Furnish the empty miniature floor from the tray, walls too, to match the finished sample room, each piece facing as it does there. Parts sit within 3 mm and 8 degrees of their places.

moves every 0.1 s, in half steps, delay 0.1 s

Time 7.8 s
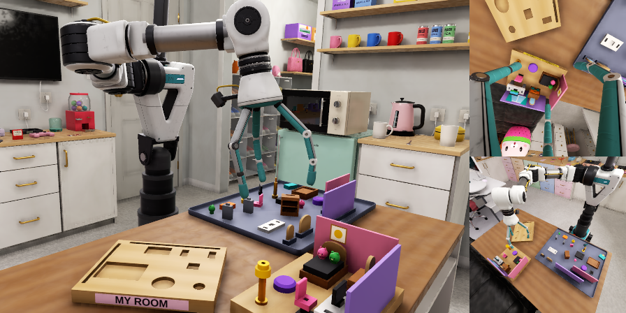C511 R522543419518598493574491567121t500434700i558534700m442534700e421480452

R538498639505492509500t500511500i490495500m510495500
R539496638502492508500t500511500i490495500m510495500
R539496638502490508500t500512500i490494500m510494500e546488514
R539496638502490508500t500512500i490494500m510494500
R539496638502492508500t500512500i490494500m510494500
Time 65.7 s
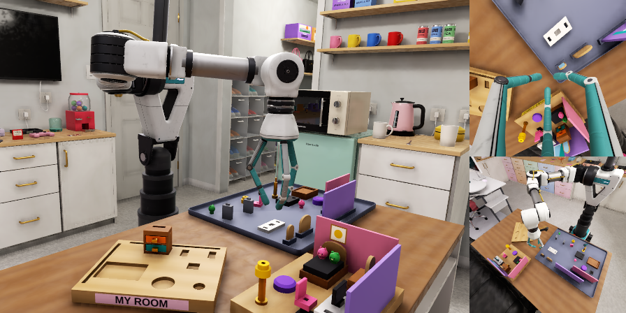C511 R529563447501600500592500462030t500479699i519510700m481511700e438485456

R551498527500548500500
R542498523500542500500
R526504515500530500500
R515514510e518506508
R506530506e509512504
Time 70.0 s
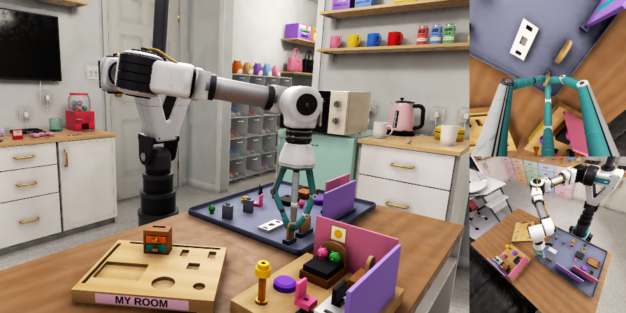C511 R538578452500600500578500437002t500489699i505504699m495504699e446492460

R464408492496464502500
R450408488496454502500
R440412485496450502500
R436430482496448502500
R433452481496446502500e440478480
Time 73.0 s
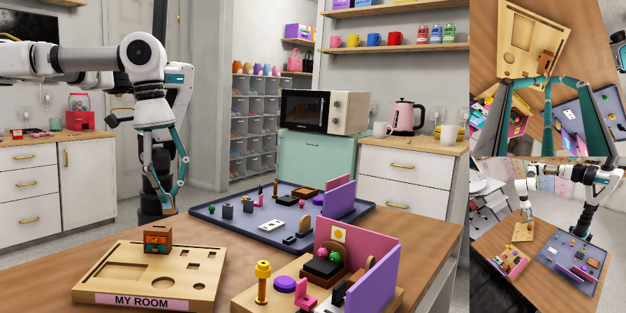C511 R465557429517599497518500598002t500489699i505503699m495504699e364490458

hold
R494504501500492500500
R498510501
R499518503
R499522503
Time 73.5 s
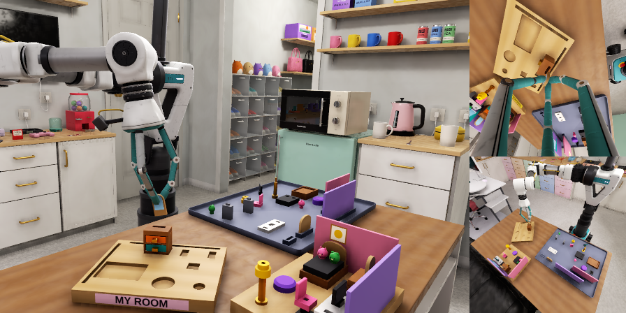C511 R462558428517598499508499600002t500489699i505503699m495504699e363491459

R499518503
R499512503
hold
hold
hold
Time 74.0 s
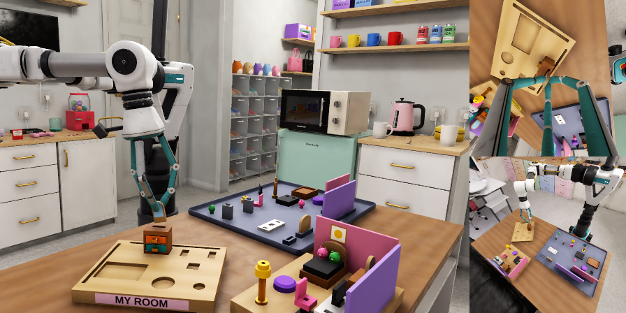C511 R462561428517598499508499600002t500489699i505503699m495504699e363491459

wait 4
R499498503
R499500503498502501500
R499502503498504501500
R499502503
R499502503
R499502503
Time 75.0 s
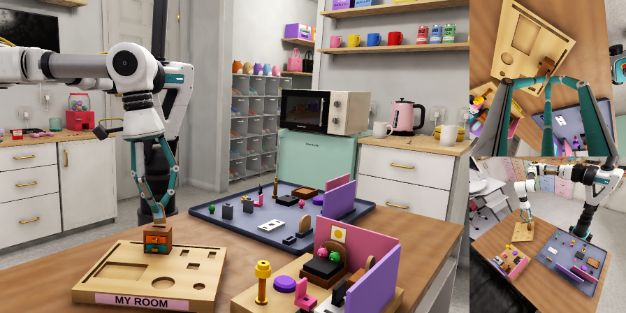C511 R462562428517599498509500600002t500489699i505503699m495504699e363491459

R499502503
R497502504
hold
R497500506
R496500505
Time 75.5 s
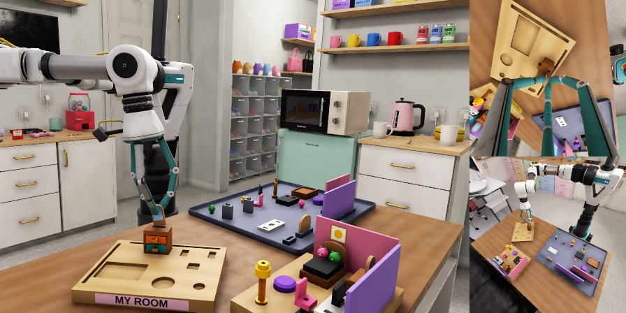C511 R462563428517599498510500600002t500489699i505503699m495504699e362492459

R495500503
R496500500499500503500e504494498
R498500501499500507500
R505500502500500513500t500509497i491492495m508492496
R511502503500500518500
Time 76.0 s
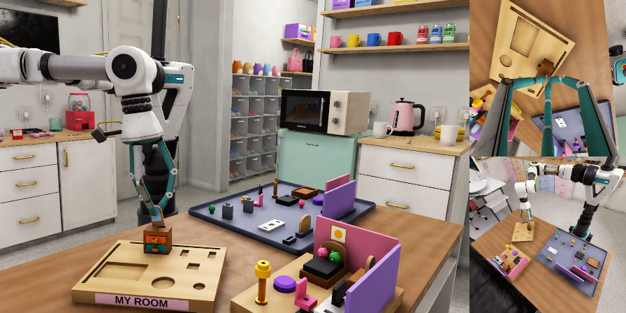C511 R461564428514599498510501600002t500489699i505503699m495503699e364491458

R513504502501500520500
R514504501500500521500
R513502502500502518500
R511502503500500516500
hold
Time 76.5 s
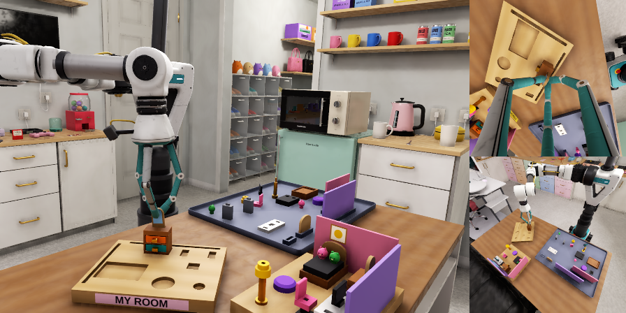C511 R463565428502600499510501600002t500489699i504503699m495503699e373489454

hold
hold
hold
Rt500498499i502501499m498501499
hold
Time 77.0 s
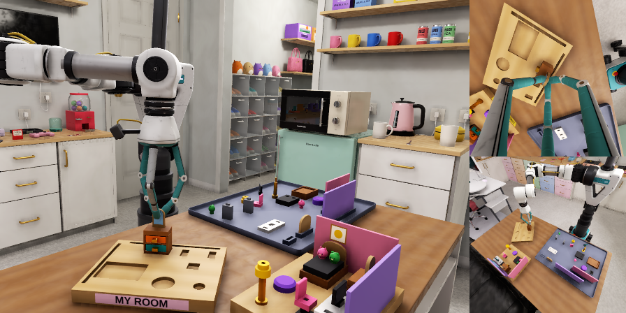C511 R463565428499600499510501600002t500489699i504503699m495503699e375489454

Rt500498499i502501499
Rt500497499i502501499m498501499
Rt500496500i503502500m497502500
Rt500496501i504502501m496502501
Ri505503501m495503501
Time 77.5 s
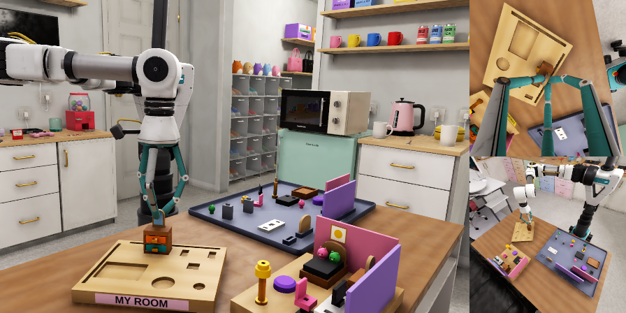C511 R463565428499600499509501600012t500483698i508505698m491505698e375489454

Rt500500501i505503501m495503501
Ri505502501m495502501
hold
hold
R501496502
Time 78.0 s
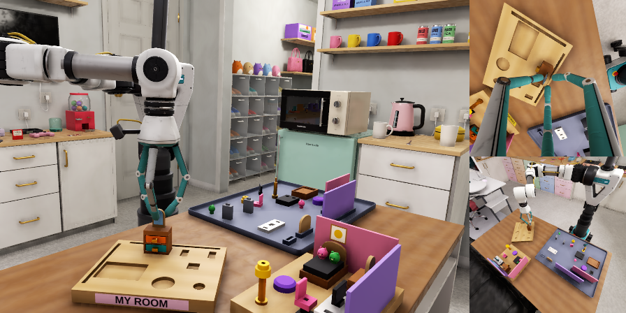C511 R463565428499600499510501600022t500483700i515508699m485508699e375489454

R501494502
R501490502
R499486503
R499482503
R500480504
R500478504
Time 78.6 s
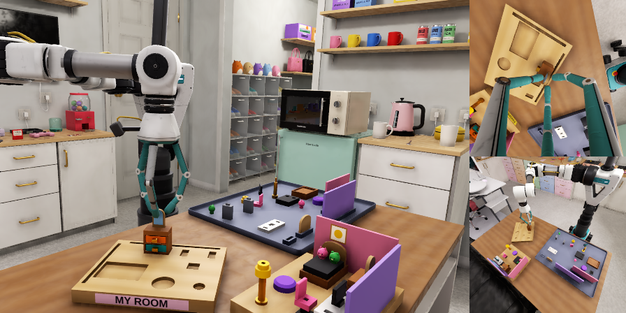C511 R463563428499600499510501600022t500483700i515508699m485508699e375489454

R501476506500502500500
R508470514500510500500
R516468526500522500500
R530474548500534500500
R543482568500544500500e530486493
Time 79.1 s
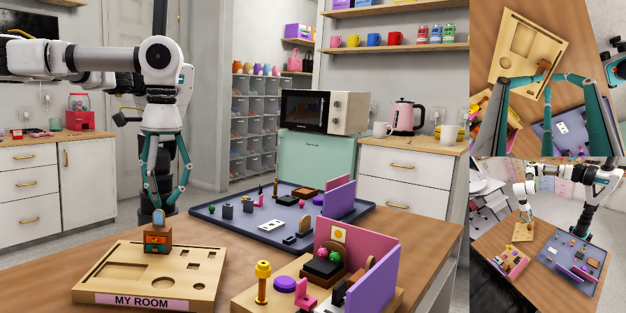C511 R465558431499600499519501598022t500483700i515508699m485508699e376487454

R555490586502548499500
R562494596502552499500
R563496602502554499500
R564498604500554500500
R564498604500554500500e561490490
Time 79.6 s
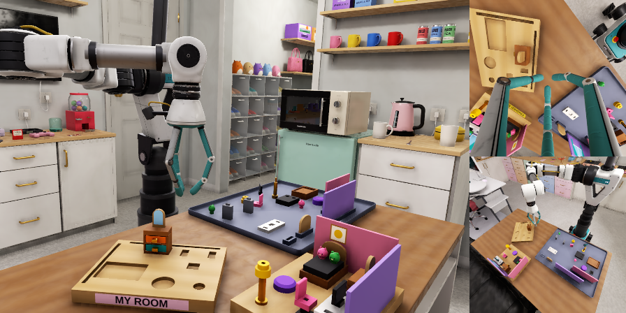C511 R477557448499600499551501586022t500483700i515508699m485508699e386485452

R566498603499554498500e566488492
R566498603501554497500e570486495
R566498603502554499500e575486496
R564498604502554499500e579486499
R564498604502554499500e582488501
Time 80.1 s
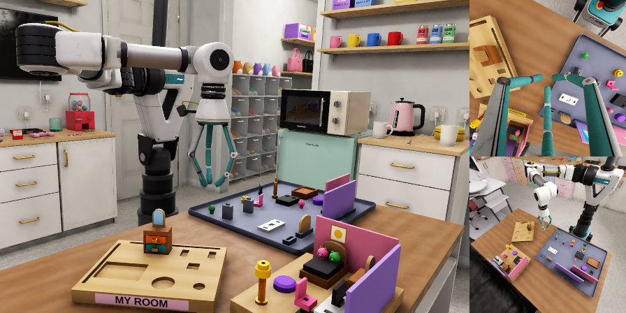C511 R490558468499600500578501562022t500483700i515508699m485508699e401482450

R564498604502554499500e584488505
R564496604500554500500e588490508
R563496602499554498500e591488513
R563498602499554498500e593490516
R561504597501554497500e587492519
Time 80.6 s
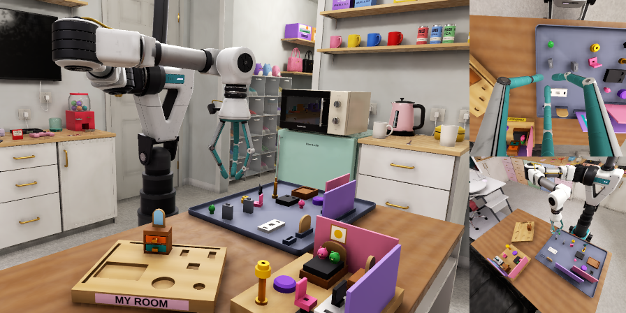C511 R503557487499600499595501530022t500483700i515508699m485508699e419479452

R557510590502552499500
R546530573502546499500
R534550555502536499500
R520564533500524500500
R509566518499514498500
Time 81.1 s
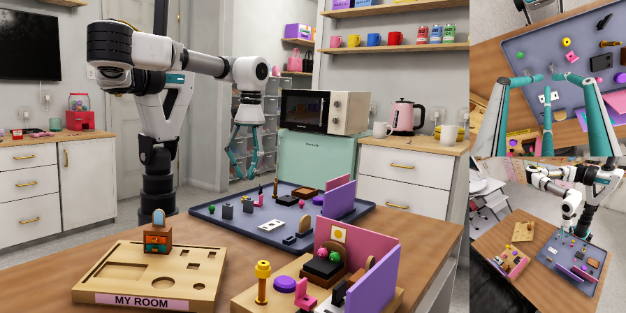C511 R512564500499600500600501502022t500483700i515508699m485508699e433481455

R503558510
R500548504
R499530503
R499518503
R499508503
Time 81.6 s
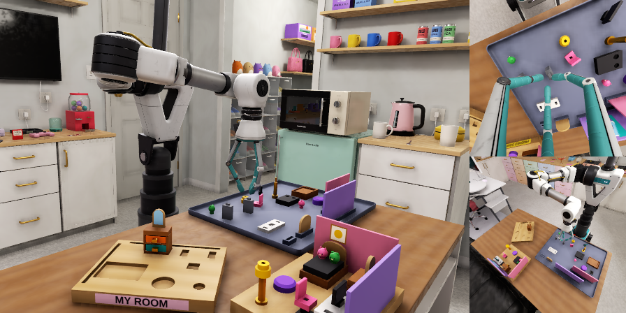C511 R512573501500600500600500499022t500483700i515508699m485508699e435486455

hold
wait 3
Rt500498500i503502500m498502500
hold
Rt500498500i504502500
Ri504502500
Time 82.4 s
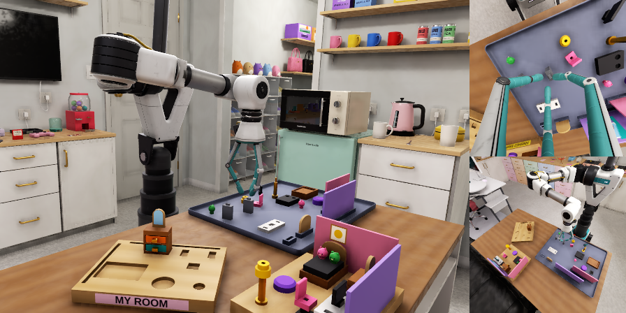C511 R512574501500600500600500499026t500481700i517510699m483510699e435487455

Ri504502500
Ri504502500
hold
hold
hold
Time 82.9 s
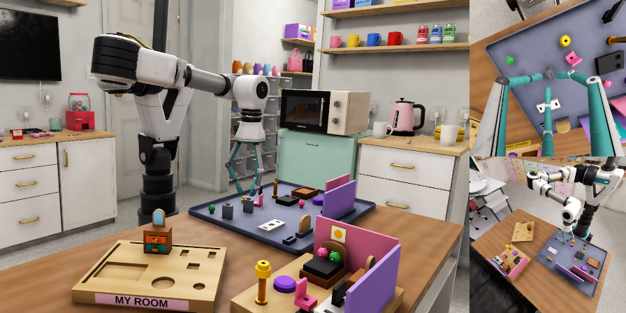C511 R512574501500600500600500499031t500480700i523513699m483510699e435486455

R499500503500502500500
R499506503500504500500e497500499
R499518503500506500500e496506497
R499528503500506500500e499512498
R499534503
R499534503
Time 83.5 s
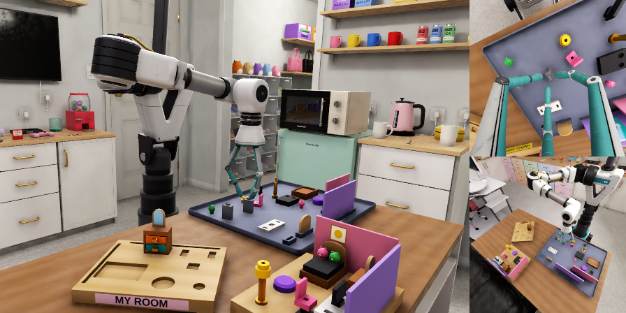C511 R512578501500600500600500496031t500480700i523513699m483510699e435488455

R499526503
R499518503
hold
hold
hold
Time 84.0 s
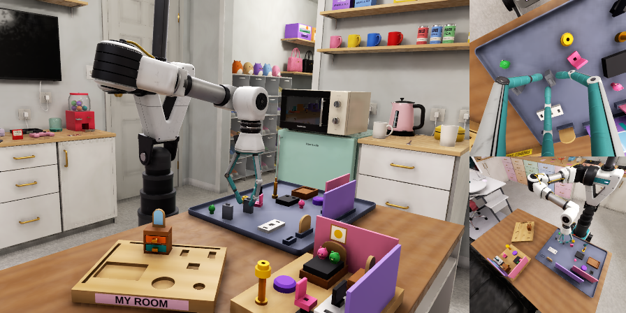C511 R512582501500600500600500496031t500480700i523513699m483510699e435490455

hold
Rt500502501i497499501m502498501
hold
Rt500503500i497498500m503498500
Rt500504500i496497500m504498500
Rt500505499i496497499m504498499
Ri496498500m504498500
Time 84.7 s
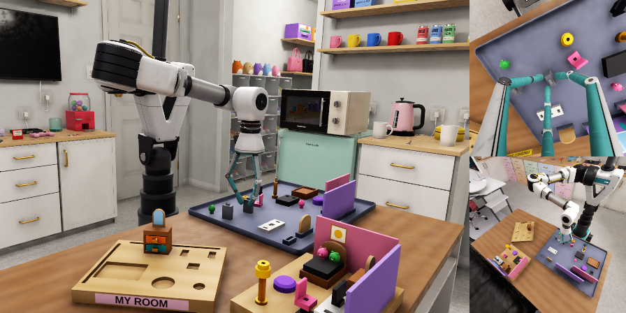C511 R512582501500600500600500496022t500485700i519510700m487508700e435490455

Rt500504500m503498500
Rt500502500m502499500
Ri497499500
Rt500502499i496498498
Ri495498498m502500499
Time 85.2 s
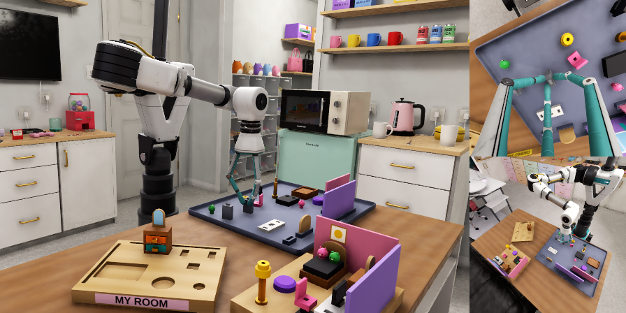C511 R512582501500600500600500496015t500488700i516510700m489506700e435490455

Rt500503499
Ri495497499m504500499
Ri496497499m504500499
R501496502t500501500m505500499
R501490502i496496499
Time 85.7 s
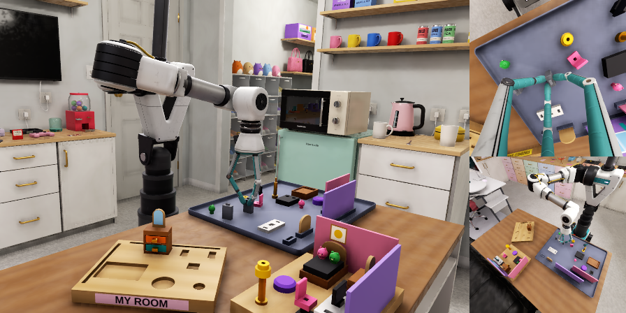C511 R512582501500600500600500496014t500490699i516510700m491505699e435490455

R500480500500502500500t500500501
R493458488500510500500
R484438470500520500500
R470428439500532500500
R457428410501540502500e412464479
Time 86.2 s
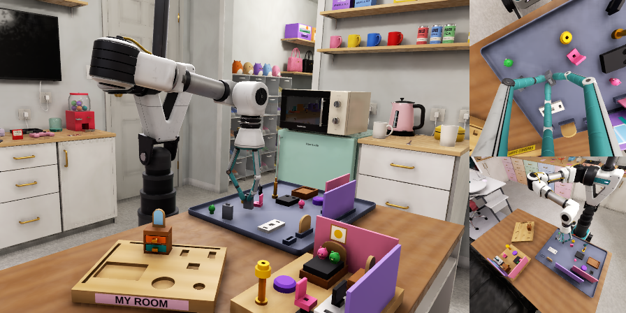C511 R511575498500600500599500490014t500489700i517508700m492505699e431486454

R446446386501546502500e398474479
R441466373501550502500
R437484368500550500500
R438492366498550501500
R438496366498550501500
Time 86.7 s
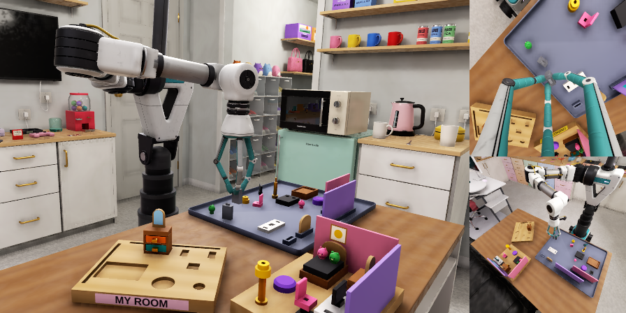C511 R500567475500600501591500459014t500489700i517508700m492505699e410484450

R438496366498550501500e417506497
R438498366498550501500e420506499
R435496365498550501500e428504502
R436496367498550501500e434506503
R437498368498550501500
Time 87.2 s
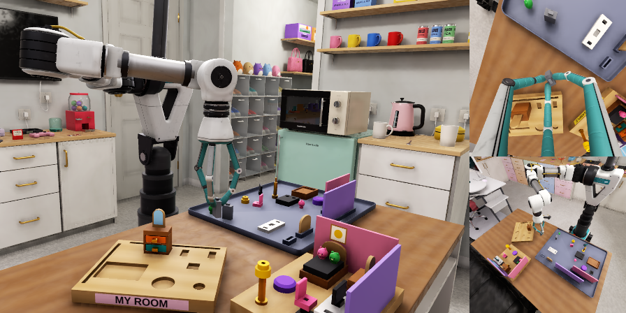C511 R488567449500600501573501431014t500489700i517508700m492505699e395485450

R443498381498550501500
R452498397498546501500
R464496424498538501500
R476498451498526501500
R487498475500516500500
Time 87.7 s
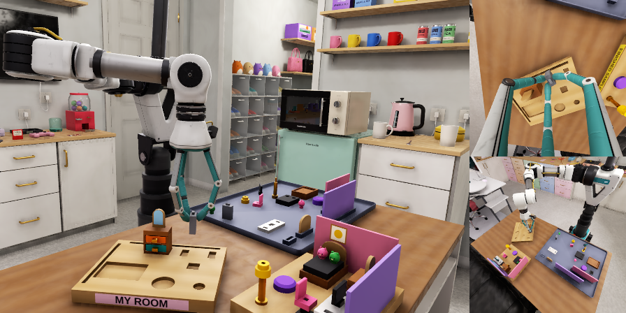C511 R478567427500600501548501412014t500489700i517508700m492505699e389486451

R494502489
R497514499
R499528503497500499500
R499534503497500499500
R499534503
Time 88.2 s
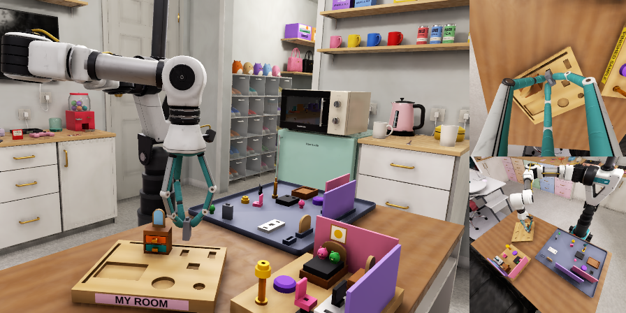C511 R477570425500600501544501410014t500489700i517508700m492505699e389488451

R499524503
R500516504
hold
hold
hold
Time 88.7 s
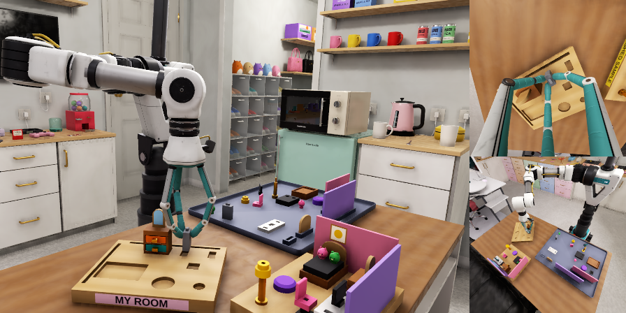C511 R477574425500600500544500410014t500489700i517508700m492505699e389489451

hold
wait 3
R500496500504502500500
R499496498508506498500
R499496498512508496500e506494499
R499496498513508495500
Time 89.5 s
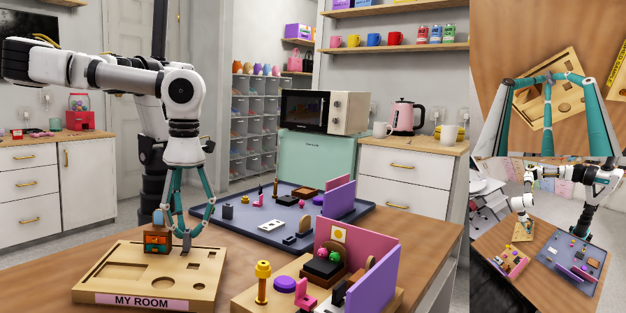C511 R477574425501600503542503409014t500489700i517508700m492505699e389489451

R499496498510506497500
hold
hold
R499496503
hold
hold
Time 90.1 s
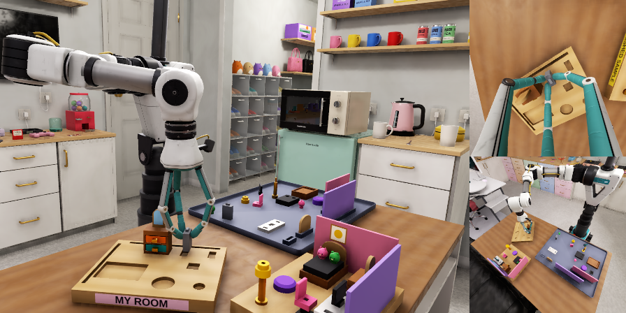C511 R477574425502600508539506408014t500489700i517508700m492505699e389488451

hold
R498498501
R496498497
R493500495
R493502495
R494502497
R497504499
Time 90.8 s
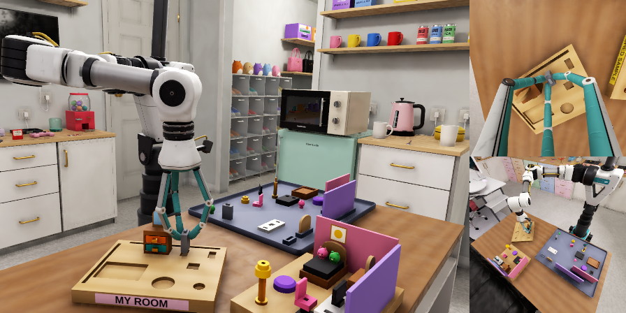C511 R476575423502600508539506408014t500489700i517508700m492505699e389489451

R498508501
R499510503
R499512503
R499510503
hold
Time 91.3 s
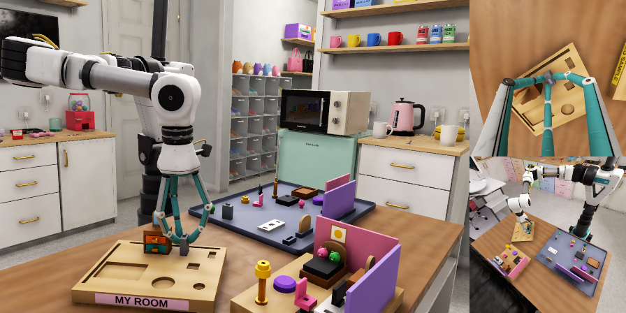C511 R476577423502600508539506408014t500489700i517508700m492505699e389490451

hold
hold
hold
Rt500500499i499500499m499500500
Ri499500500
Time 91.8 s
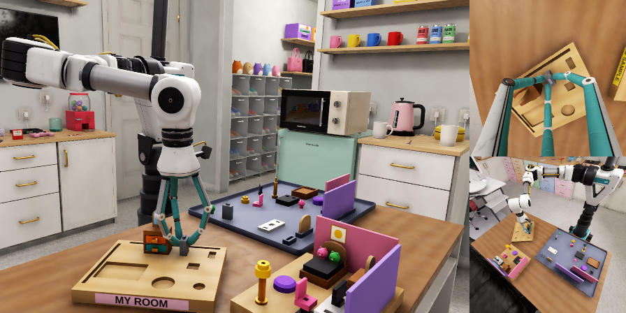C511 R476578423502600508539506408014t500489700i517509700m491505699e389490451

Rt500499500i501500500
Rt500499501i501500500m500501500
Rt500498501i502501500m499502500
Rt500497500i502501500m498502500
Rt500493500i504503500m494503500
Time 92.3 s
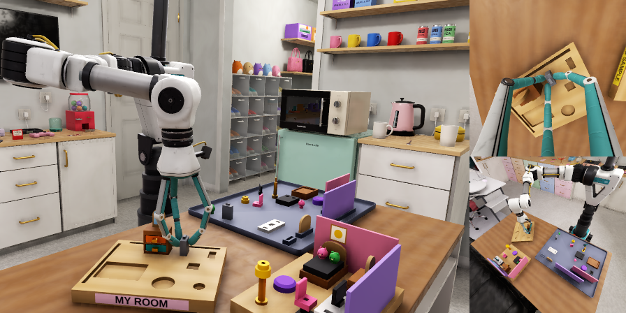C511 R476578423502600508539506408019t500486701i519510700m490507699e389490451

Rt500488499i508505499m490505500
Rt500488499i508506499m488506500
Ri505504500
Ri500501500
Ri497499500
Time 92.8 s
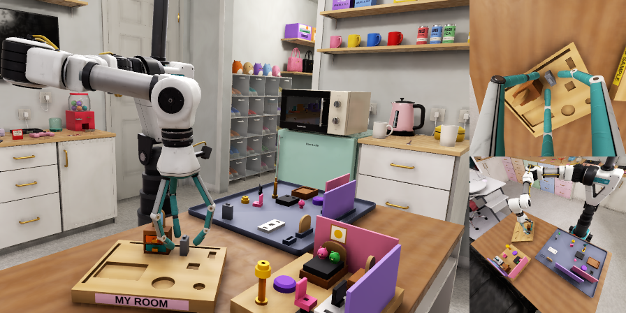C511 R476578423502600508539506408044t500472700i527516700m477513699e389490451

R502496504i496498500
R501490502
R499480503
R501462506500496500500
R502450517500492500500
R514452543498484501500
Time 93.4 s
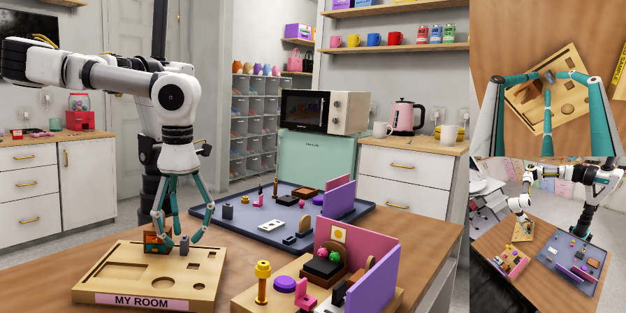C511 R476575423502600508540506409042t500472700i524514700m476513699e388489451

R522464572496476500500
R532478603496468500500
R539488624496462500500e521492498
R542492639496460500500e532492497
R546496646496460500500e541490496
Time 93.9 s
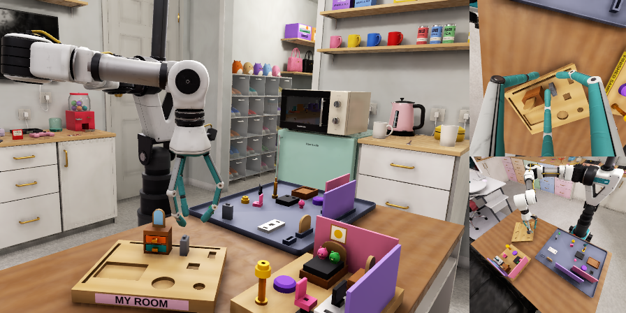C511 R481569439501600505557504418042t500472700i524514700m476513699e391487451

R545496648496462500500e546492496
R545498648497460499500e560494498
R545498648497460499500e567494498
R544498647497460499500e572494500
R541498637497462499500e573494502
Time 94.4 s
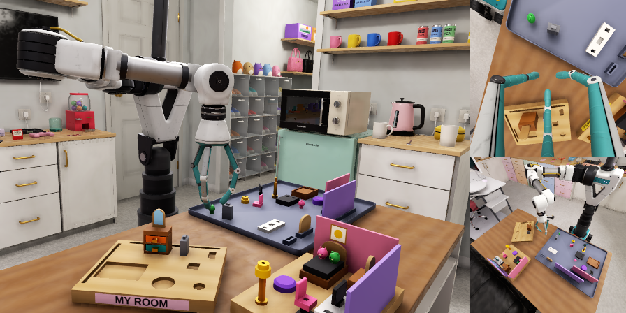C511 R490569467500600502577502436042t500472700i524514700m476513699e403485450

R536498623497464499500
R527498597497468499500
R519500569499476498500
R511504542499484498500
R505512522
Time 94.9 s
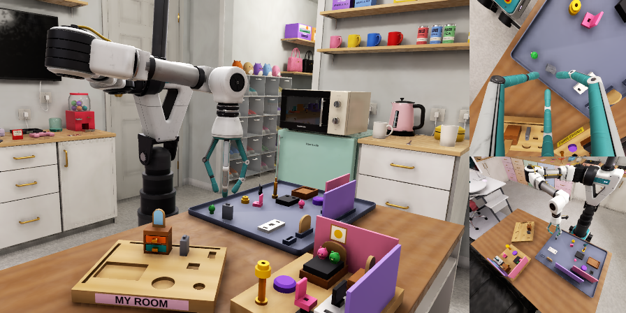C511 R497569487500600500589500454042t500472700i524514700m476513699e414484451

R503518510
R500522504
R499518503
R499512503
hold
